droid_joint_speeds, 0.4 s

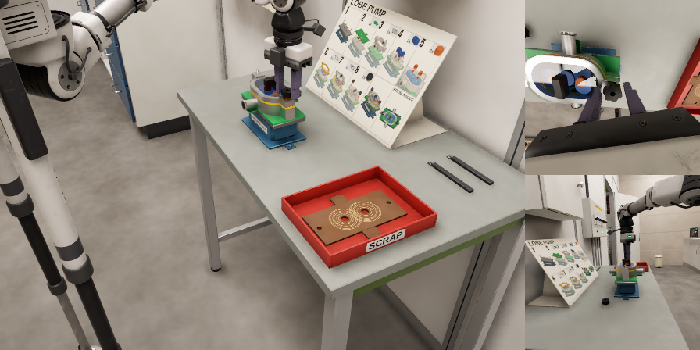R joints -20 109 90 99 72 87 -77, 676 -262 152, 0 0 -100, -2 -100 0, 40. Torso joints 608. Camera -76 -941 633, 56 58 -58, 70 -71 -3

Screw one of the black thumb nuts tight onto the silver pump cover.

[-0.01, 0.04, 0.02, 0.00, -0.04, -0.04, -2.16, 0.64, -0.003]
